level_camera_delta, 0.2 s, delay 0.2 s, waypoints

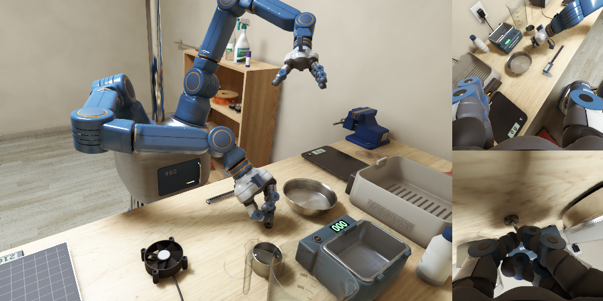R 145 449 560, 66 65 -39, 70 -35 62, 0, tips 0 -22 116, 15 -4 112, -16 -19 88. L 243 193 884, -13 67 -73, -95 14 29, 115, tips 0 72 116, 15 -71 117, -15 -71 117. Camera 495, 3 46 89, 100 -6 0

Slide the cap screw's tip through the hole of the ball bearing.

R503503496500500500500t500501500i500496497m500500500 L500500499500500500500
